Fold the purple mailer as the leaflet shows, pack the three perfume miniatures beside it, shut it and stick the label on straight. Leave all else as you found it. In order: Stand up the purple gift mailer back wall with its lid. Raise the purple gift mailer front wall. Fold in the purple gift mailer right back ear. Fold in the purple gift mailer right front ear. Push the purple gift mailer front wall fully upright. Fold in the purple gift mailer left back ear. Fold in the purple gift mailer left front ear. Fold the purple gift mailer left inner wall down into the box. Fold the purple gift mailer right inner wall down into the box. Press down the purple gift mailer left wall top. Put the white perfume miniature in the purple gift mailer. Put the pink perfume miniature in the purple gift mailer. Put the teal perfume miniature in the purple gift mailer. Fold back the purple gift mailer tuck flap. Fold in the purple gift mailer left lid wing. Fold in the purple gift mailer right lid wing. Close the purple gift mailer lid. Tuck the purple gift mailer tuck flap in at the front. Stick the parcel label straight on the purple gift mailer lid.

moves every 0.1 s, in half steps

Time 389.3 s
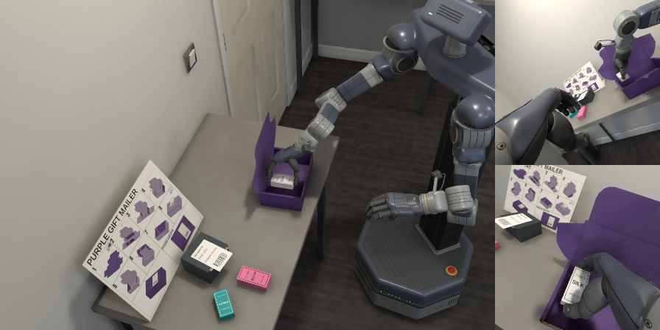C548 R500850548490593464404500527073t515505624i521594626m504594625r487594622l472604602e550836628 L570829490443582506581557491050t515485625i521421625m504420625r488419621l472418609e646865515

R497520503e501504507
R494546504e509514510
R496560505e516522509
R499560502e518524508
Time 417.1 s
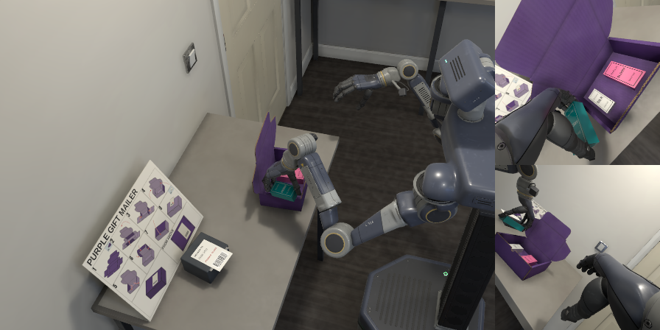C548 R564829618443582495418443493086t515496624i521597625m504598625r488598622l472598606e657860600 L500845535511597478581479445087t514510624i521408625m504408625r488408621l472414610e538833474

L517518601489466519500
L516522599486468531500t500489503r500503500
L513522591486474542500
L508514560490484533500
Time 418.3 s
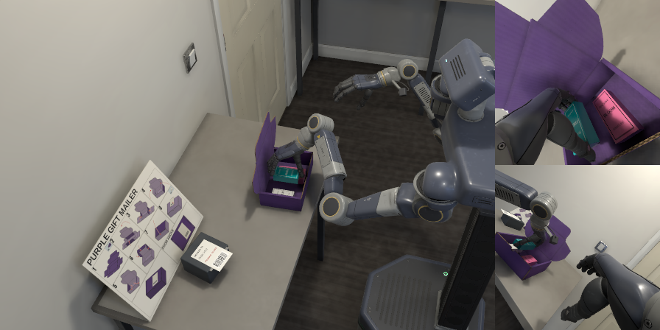C548 R564829619443582495418443493086t515496624i521597625m504598625r488598622l472598606e657860599 L503856563491594467596500472088t515511623i521408625m504408625r488408621l472414609e541830496

L502560496
L502554496
L501540498
L503528499
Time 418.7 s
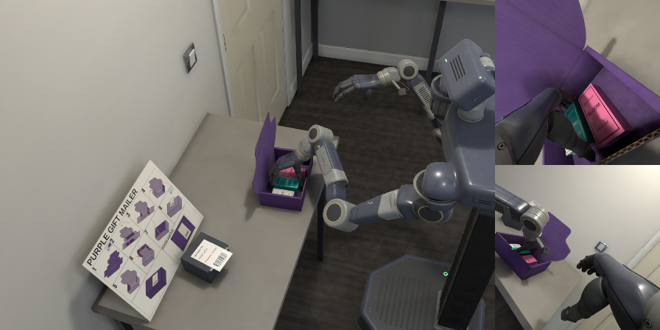C548 R564829619443582495418443493086t515496624i521597625m504598625r488598622l472598606e657860599 L502869562491594467596500472088t515511623i521408625m504408625r488408621l472414609e544835495

L503516499
hold
hold
Lt502488503m499505500
Lt502489503i500508500
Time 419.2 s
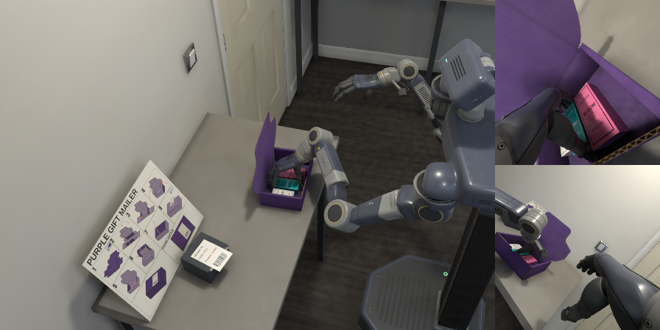C548 R564829619443582495418443493086t515496624i521597625m504598625r488598622l472598606e657860599 L502872563491594467596500472088t514511623i521408625m504408625r488408621l472414609e544836495

Lt501495501i500504500m500502500r500501500
Lt500501500i500499500m501499500r500499500
Lt499502499i500498500m501498500r500498500l500499500
Li500497500m500496500r500496500l500497500
Li500496500m500496500r500496500l500496499
Li500497500
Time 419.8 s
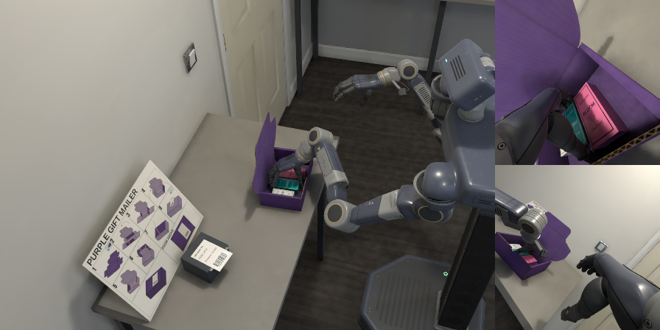C548 R564829619443582495418443493086t515496624i521597625m504598625r488598622l472598606e657860599 L503872563491594467596500472094t513513623i521405625m504404625r488404621l472411609e544836495

Lt501500500i500495500m500495500r500495500l500495498
Lt501499501i500497501m500494500r500493500l500490496
Lt501497501i500497500l500490496
Li500498500l500493497
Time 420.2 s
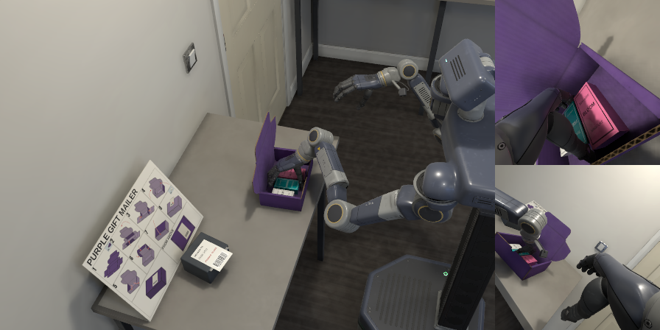C548 R564829619443582495418443493086t515496624i521597625m504598625r488598622l472598606e657860599 L502872563491594467596500472096t514513622i521398626m504398625r488397622l472401605e544836495

Li500502500m500501500r500504500l499500500
Lt501491503i500504501m500503500r500507500l500503502
L501482498
L501460498t501491502i500505500m500504500r500506500l501505502
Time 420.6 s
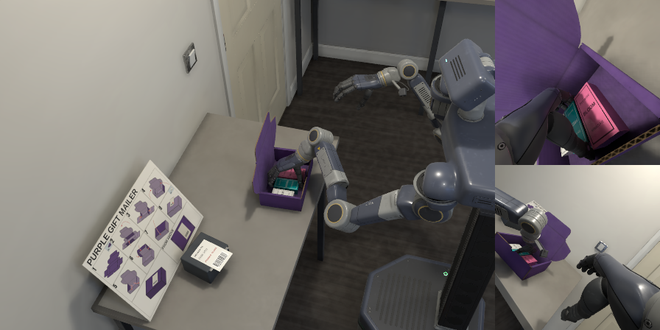C548 R564829619443582495418443493086t515496624i521597625m504598625r488598622l472598606e657860599 L503872563491594467596500472095t514510624i521400626m504399625r488402622l472401605e544835495

L501440498t500495501i500504500
L502428496t500499500e481468509
L502418496t500505499i500493499m500498500r500493500l499493497e478460510
L500416496t500506499i500495500m500495500r500492500l499490496
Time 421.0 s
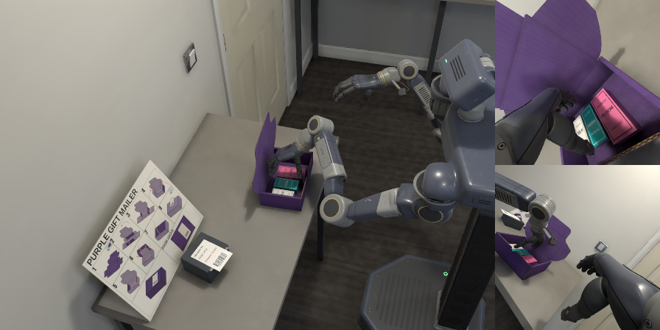C548 R564829619443582495418443493086t515496624i521597625m504598625r488598622l472598606e657860599 L502856563490594467596500472087t515505625i521402626m504402625r488405622l473407608e541829496

L501438498i500495499m500495500r500492500l499491496
L503474499
hold
hold
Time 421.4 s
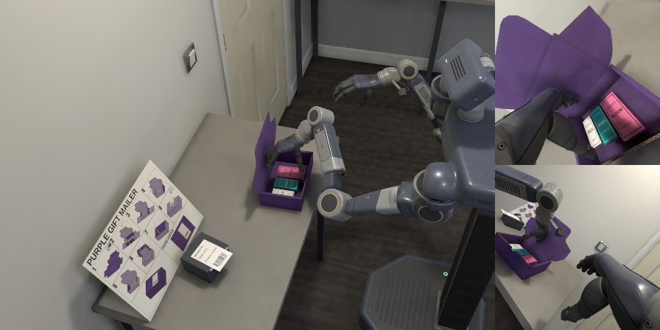C548 R564829619443582495418443493086t515496624i521597625m504598625r488598622l472598606e657860599 L502848563491594467596500472094t515509624i521402626m504397625r488397622l472398604e539825498

hold
R502492496e499492502 L502492496e500492500
R501476498e499478502 L502476496e500476500
R501462498e499462502 L501460498e499462502
R503456497e499456502 L501456498e499456502
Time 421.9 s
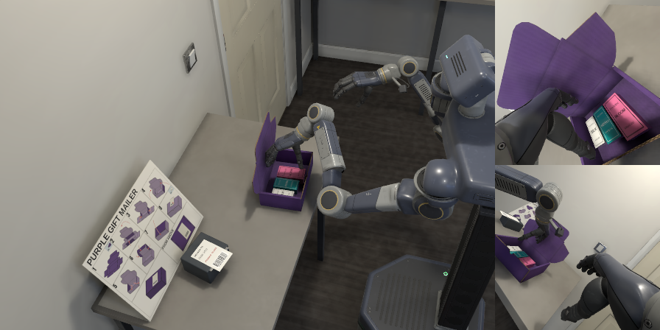C548 R564824619443582495418443493086t515496624i521597625m504598625r488598622l472598606e657855600 L502843563491594467596500472094t515509624i521402626m504397625r488397622l472398604e539821498

R503458497e500458500 L502460496e500458500
R502468496e499468497 L500470496e500468500
hold
hold
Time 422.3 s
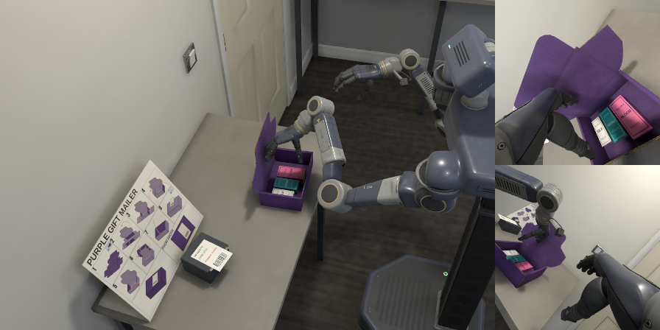C548 R564818618443582495418443493086t515496624i521597625m504598625r488598622l472598606e657849599 L502837563491594467596500472094t515509624i521402626m504397625r488397622l472398604e539814498

hold
hold
hold
R467492477500486500500t500505500i500495500m500495500r500495500l500496502e473494527 L492482464522492501500t500494500i500499499m500505500r500505500l500504502
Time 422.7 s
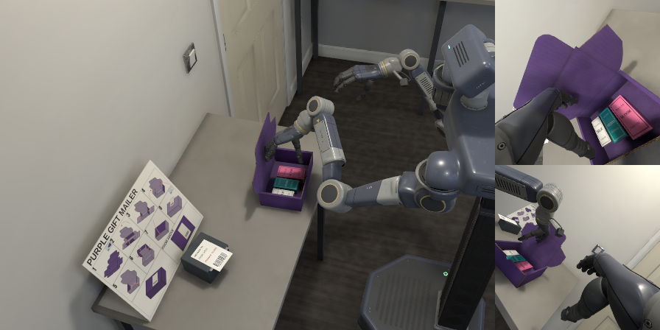C548 R564818619443582495418443493086t515496624i521597625m504598625r488598622l472598606e657849599 L502837563491594467596500472094t515509624i521402626m504397625r488397622l472398604e539814498

R428488455502476501500t500512500i500488500m500488500r500488500l500489503e457484558 L479468428541486501500t500487500i500506499m500512500r500512500l500509504
R408492445504480500500t500512500i500488500m500488500r500488500l501489503 L473472412551486498500t500488500m500512500r500512500l500509504
R410498446507488499500t500511500i500488500m500488500r500488500l500490501 L476484415552486496500t500489500i500505498m500512500r500511500l500507503
R411506448512498499500t500511500i500488500m500488500r500488500l500493500 L482490427552486496500t499487500i500507499m500512500r500512500l500511502
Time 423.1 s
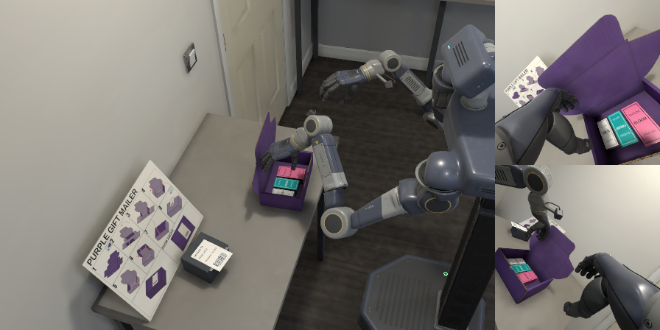C548 R547817608445583489420444480060t515509624i521584625m504585625r488585622l473585609e647845612 L497832548493600501598507484071t515495624i521409626m504411625r488410622l472408608e541826478

R412512451515506500500t500510500i500494500m500490500r500494500l500495500 L485492435552488496500t500487500i500511500m500512500r500512500l500515501
R415514450519512502500t501508499i500496499m500498499r500495500l500495500 L485494443550490496500t500489500i500512500m500512500r500512500
R416512443520514504500t501500500i500497500m500497500r500497500l500496500 L483496449550492496500t500491500i500512500m500512500r500511500l500510499
R418506438518516510500t500503500i500497500m500498500 L478494455551492494500t500492500i500512500m500505500r500505500l500505500e558544462
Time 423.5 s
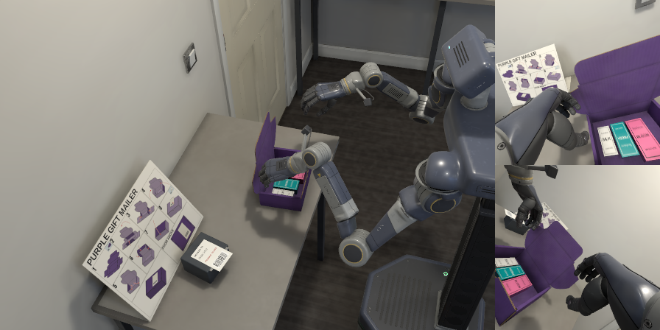C548 R528820598445584503418447478042t515519624i521576625m504577625r488576622l472578609e633842616 L494831537494592538599509494042t515481625i521422625m504426626r488426622l472424609e553839466

R421500435512516512500t501516497i500491499m500493499 L472492459552492492500t500498500i500505500m500504500r500504500l500504500e552536470
R424490434504516515500t500504500i500498500m500499500 L463488460552492492500t500497500i500504500e544528480
R425478437499518517500t500497500i500502500 L452484459552490492500t500494499i500504499m500504499
R429468438490522518500 L440478458552490492500t500498500i500502500m500501500
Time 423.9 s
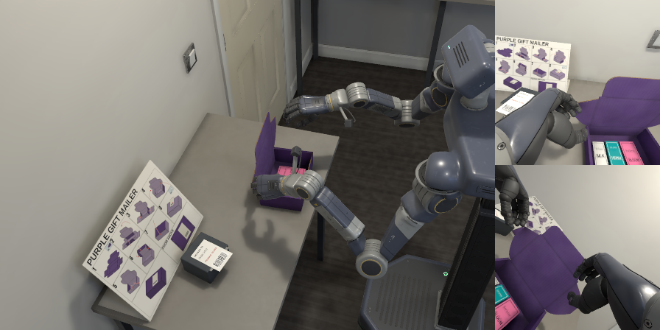C548 R510818584438578514421440485033t516524624i521572625m504573625r488575622l472577609e616842611 L485828529495571570600503503030t515475624i521430625m504431625r488429622l472428609e563845461

R432460440481524518500 L434478460547492492500
R437454440473526517500e414480456 L457486474530494496500
R439454445467526516500e417474455
R434470471475520511500e434472467 L504498502t500501500
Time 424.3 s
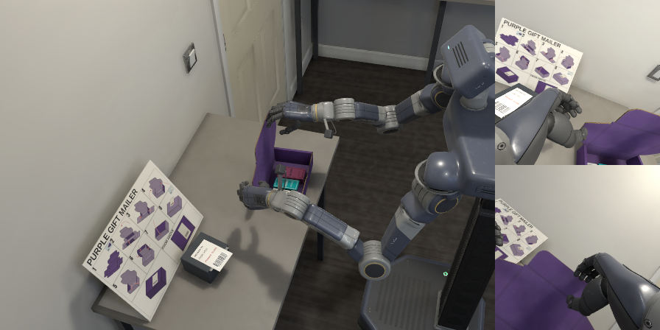C548 R497810573433573512427432508039t515520624i521574625m504574625r488575622l472577609e598838601 L476824524494553584600498508029t515475624i521430626m504431626r488430622l472428609e564845460

R432492496489510506500e453474482
R457500508494504504500e476484494
R487500505
hold
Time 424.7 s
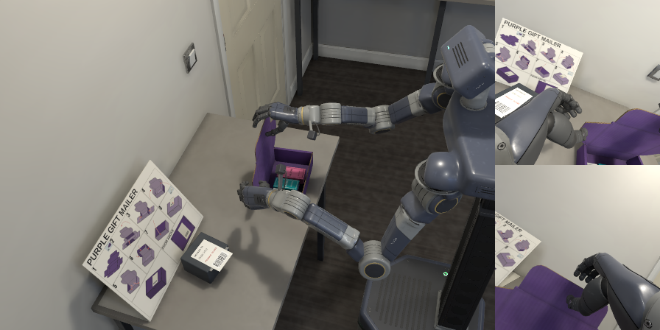C548 R485808571431572510431431520039t515520624i521574625m504574625r488575622l472577609e591834599 L476824524494553584600498508030t515476624i521430626m504431626r488430622l472428609e564846460

R505498502502500501500
hold
hold
L504500502
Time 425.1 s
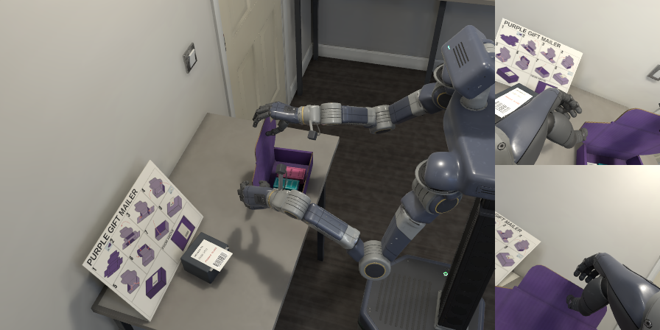C548 R485807571431572511431430519039t515520624i521574625m504574625r488575622l472577609e591835599 L476824524494553584600498508030t515476624i521430626m504431626r488430622l472428609e564845460

R503500503 L505500504
hold
hold
hold
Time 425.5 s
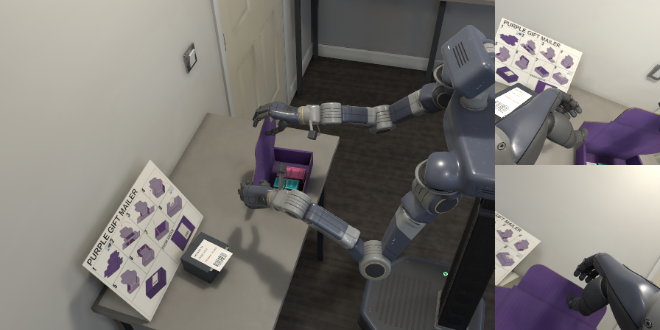C548 R485808571431572511431430519039t515520624i521574625m504574625r488575622l472577609e592835599 L476824525494554584600498508030t515476624i521430626m504431626r488430622l472428609e564846460

R503534497500500504500
R502562496502500510500
R503552499508500526500
R506522501512500542500
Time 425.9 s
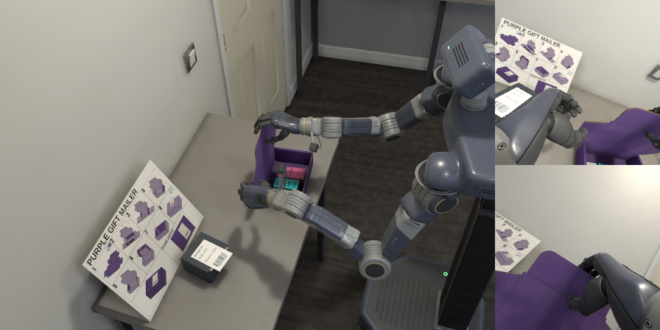C548 R485816571422561513441421517039t515520624i521574625m504574625r488575622l472577609e599842596 L476824525494554584600498508030t515476624i521430626m504431626r488430622l472428609e564846460

R512512499511500544500e557542470
R515512496511500540500e547528481
R517514496512500538500t500499501l500498500e535518494
R515516496512500538500e522506510
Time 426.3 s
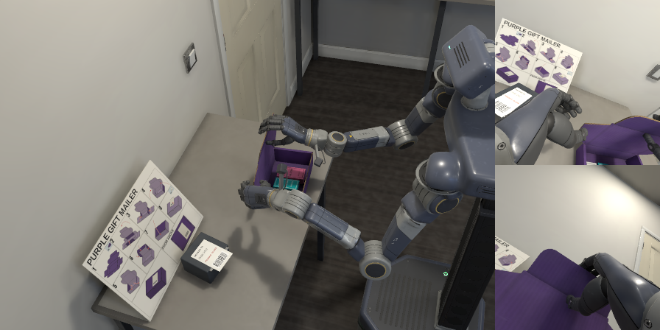C548 R488817570407534518467406508040t515520624i521575625m504574625r488575622l472580609e610849592 L477824524494553584600498508030t515476624i521430626m504431626r488430622l472428609e564846460

R512514497509500539500t499499501l500496501e508496521
R512516499509500543500e493488525
R512518497511500549500i500498500l501494501
R515522496512500547500l501493501
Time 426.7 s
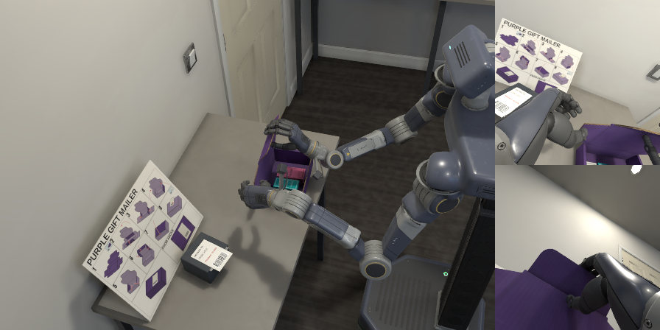C548 R491819569402501519499400500039t515520625i521575625m504574625r488575622l472580609e610847596 L477824525494554584600498508030t515476624i521430626m504431626r488430622l472428609e564845460

R520528494509498539500l501492500
R526542492506498522500i500497501
R530552491499500502500l501492500
R527548492493500482500l501493500
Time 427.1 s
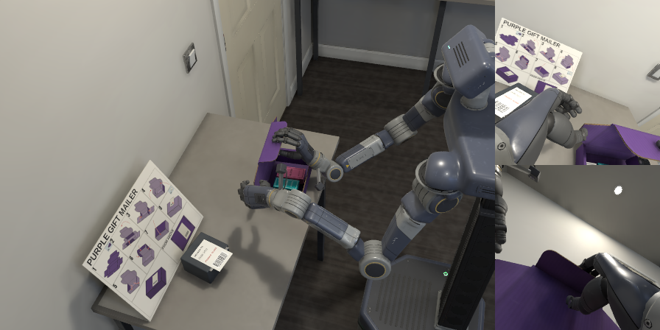C548 R496827568402491518508400497040t515519625i521574626m504574625r488575622l472576609e610847597 L476824525494554584600498508030t515476624i521430626m504431626r488430622l472428609e564846460

R524536495488500467500
R516528498486502457500i500498499
R506524501484502452500r499499500l501498500
R496524505483502449500i500495499l500503500
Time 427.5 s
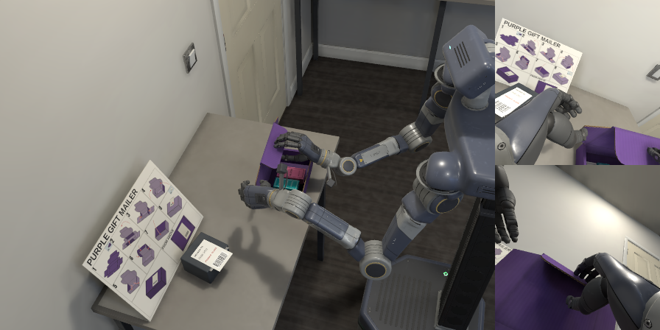C548 R499833567405524519477403506044t515519625i521576626m504580626r487576622l473571609e623853591 L477824524494553584600498508030t515476624i521430626m504431626r488430622l472428609e564846460

R493526506485500450500i500495499m500494499l500505500
R504504500i500495499m500492498e516510468
R520468494498498499500i500498499m500491498
R522444494501500507500i500502500m500493499l500501500
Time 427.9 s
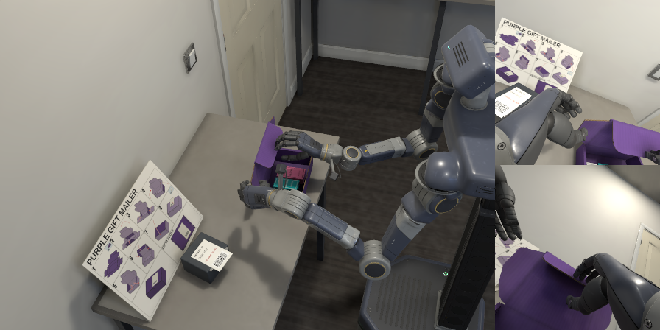C548 R500832566409539516463408510038t515519625i521571625m504574625r487575622l473576609e627855584 L476824525494554584600498508030t515476624i521430626m504431626r488430622l472428609e564846460

R516434498
R515432515499500497500i500503501
R522434534496500494500m500499500
R538454547486502492500m500503500 L502498501
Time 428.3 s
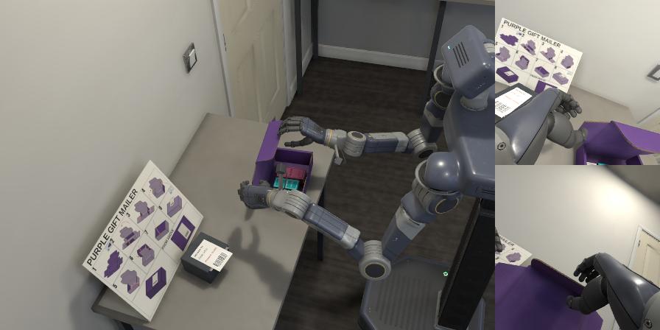C548 R504818571410541516460409512038t515519625i521575626m504570624r487575622l473576609e627855585 L476824525494554584600498508030t515476624i521430626m504431626r488430622l472428609e564846460

R552482551474502489500m500504501
R551502542463500486500
R542512529453496482500
R528516525452490481500
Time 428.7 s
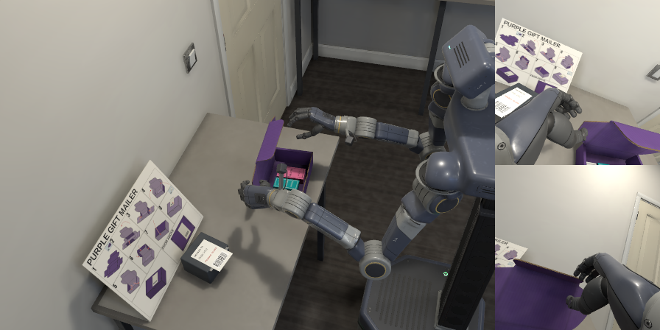C548 R514819578416554500449422537040t515519625i521575626m504574625r487575622l473576609e634856581 L476824524494553584600498508030t515476624i521430626m504431626r488430622l472428609e564845460

R518516530451484483500
R508518543452480481500e495494541
R502522555452480479500e486486566
R494522569453484477500e479478583
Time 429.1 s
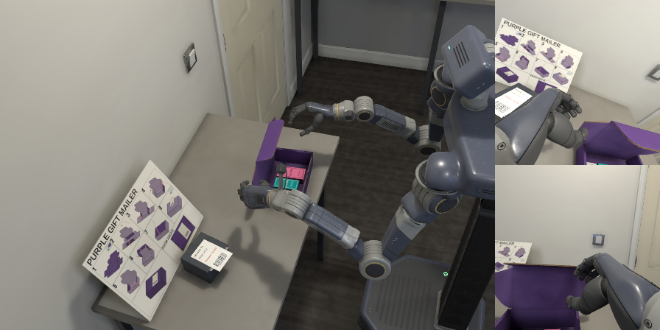C548 R515824588427561469433447553040t515519625i521575626m504574625r487575622l473576609e634855588 L476824525494554584600498508030t515476624i521430626m504431626r488430622l472428609e564845460

R485518579452486475500
R476510585453490473500
R467500590453492473500
R455492587453492473500
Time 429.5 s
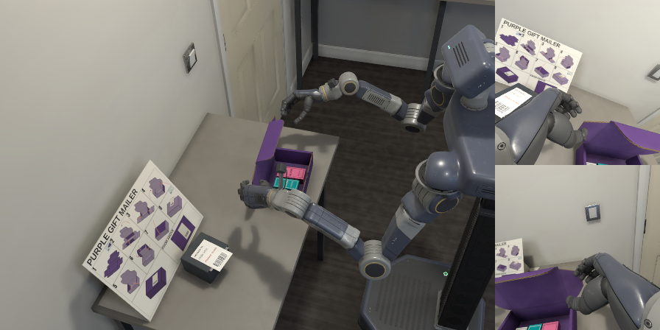C548 R509826606443559443422482560040t515519625i521575626m504574625r487575622l473576609e626846609 L476824525494554584600498508030t515476624i521430626m504431626r488430622l472428609e564846460

R447486582457492473500
R462484551470494483500
R488490519
R502498501
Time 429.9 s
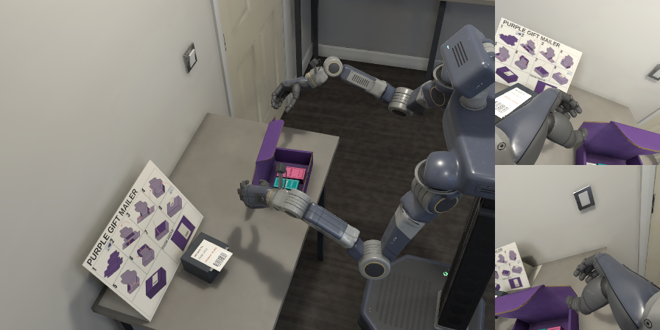C548 R502824615452553431419501558040t515519625i521575626m504574625r487575622l473576609e617835620 L476824525494554584600498508030t515476624i521430626m504431626r488430622l472428609e564846460

hold
hold
hold
R499500497
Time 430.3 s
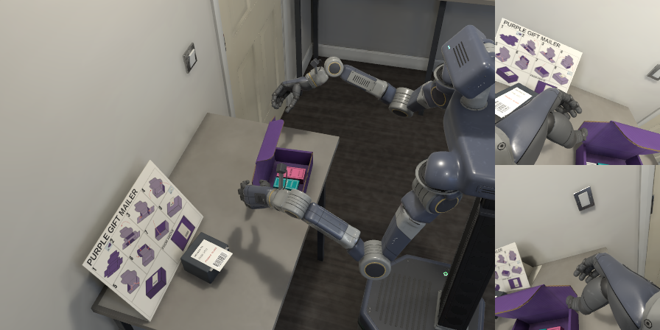C548 R503824615451553431419501558040t515519625i521575626m504574625r487575622l473576609e617835620 L476824525494554584600498508030t515476624i521430626m504431626r488430622l472428609e564846460

R500500496
hold
hold
hold
R489510484t500504500i500497500m500497500r501497500l500497500 L504512517
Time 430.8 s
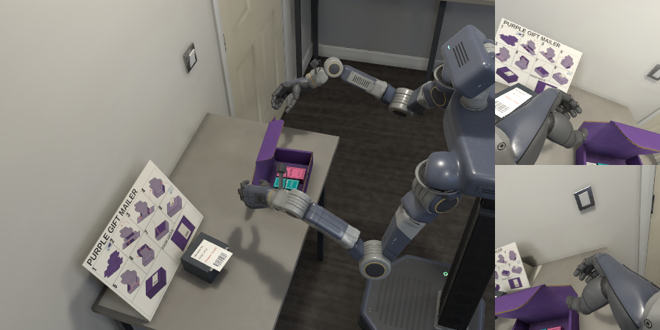C548 R502824614451553431419501558040t515519625i521575626m504574625r487575622l473576609e617835620 L476824525494554584600498508030t515476624i521430626m504431626r488430622l472428609e564846460

R477524468t501506499m500499500r501495500l500495500 L502524536
R475528463t501518496i500491498m500495499r500496500l500496500 L502528540
R478524466t500505499i500497500m500499500 L502524536
R482520470t501512497i500493499m500496499e490500493 L502520531
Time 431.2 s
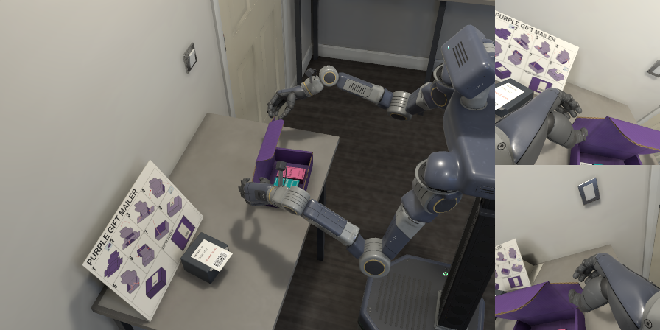C548 R497830608451553431419501558022t515531623i521568625m504570625r487570622l473572609e614837617 L476830533494554584600498508030t515476624i521430626m504431626r488430622l472428609e565847463

R485518474t500493502i500502501m500499501 L501518527
R491510485m500499500 L502510516
L502502505
Ri500501500
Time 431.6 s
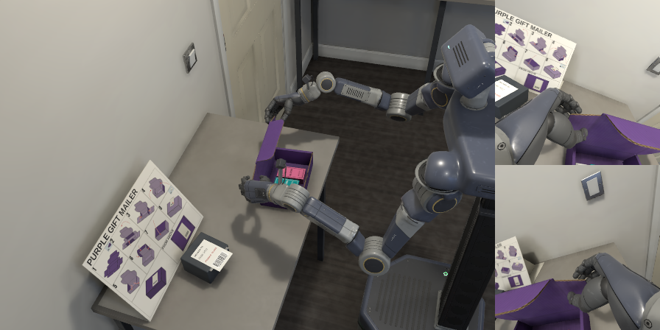C548 R495832604451553431419501558029t515525625i521569626m504569625r487570622l473572609e613837616 L476832537494554584600498508030t515476624i521430626m504431626r488430622l472428609e565847465

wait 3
R503498499
R505496498 L502498496
hold
R503498499
